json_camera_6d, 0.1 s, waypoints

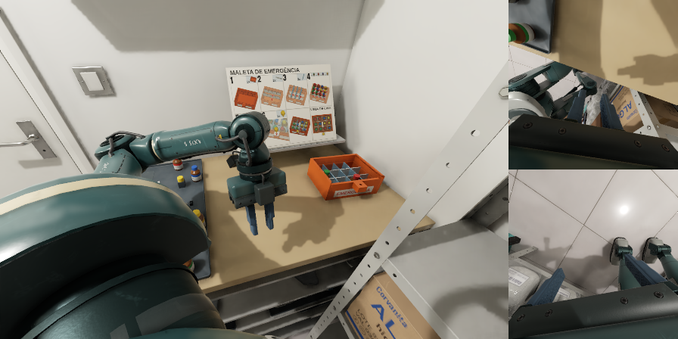R 114 911 162, 0 82 58, -89 -27 38, 110. L 17 123 409, 11 93 35, 92 -23 32, 27. Base. Head 46 35. Camera 1314, 0 -81 -58
{"right": {"position": [0.114, 0.911, 0.162], "rotation": [-0.462, 0.508, -0.726, -0.887, -0.269, 0.376], "gripper": 0.110}, "left": {"position": [0.017, 0.123, 0.409], "rotation": [-0.383, -0.287, 0.878, 0.917, -0.232, 0.324], "gripper": 0.027}, "base": [0.000, 0.000, 0.000], "head": [0.799, 0.618]}

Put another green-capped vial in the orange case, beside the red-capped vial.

{"right": {"position": [0.115, 0.911, 0.163], "rotation": [-0.462, 0.507, -0.728, -0.887, -0.265, 0.379], "gripper": 0.110}, "left": {"position": [0.017, 0.123, 0.410], "rotation": [-0.389, -0.288, 0.875, 0.915, -0.231, 0.331], "gripper": 0.027}, "base": [0.000, 0.000, 0.228], "head": [0.796, 0.618]}
